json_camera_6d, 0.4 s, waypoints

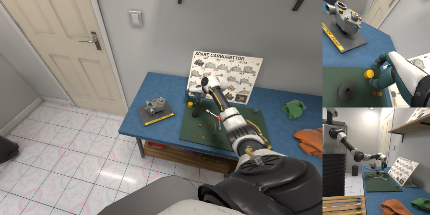R 197 -49 869, -4 62 78, -72 -56 41, 45, tips 15 17 125, 23 77 126, 7 77 125, -10 40 66, -22 39 59. Base. Head -26 49. Camera 694, 0 -65 -76
{"arm": {"position": [0.197, -0.049, 0.869], "rotation": [-0.695, 0.544, -0.470, -0.717, -0.565, 0.408], "gripper": 0.045, "thumb": [0.015, 0.017, 0.125], "index": [0.023, 0.077, 0.126], "middle": [0.007, 0.077, 0.125], "ring": [-0.010, 0.040, 0.066], "little": [-0.022, 0.039, 0.059]}, "base": [0.000, 0.000, 0.000], "head": [-0.448, 0.851]}

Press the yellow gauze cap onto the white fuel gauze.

{"arm": {"position": [0.196, -0.045, 0.872], "rotation": [-0.695, 0.546, -0.468, -0.718, -0.563, 0.410], "gripper": 0.045, "thumb": [0.015, 0.017, 0.125], "index": [0.023, 0.077, 0.125], "middle": [0.007, 0.077, 0.125], "ring": [-0.010, 0.040, 0.066], "little": [-0.021, 0.039, 0.059]}, "base": [0.000, 0.000, 0.000], "head": [-0.446, 0.851]}
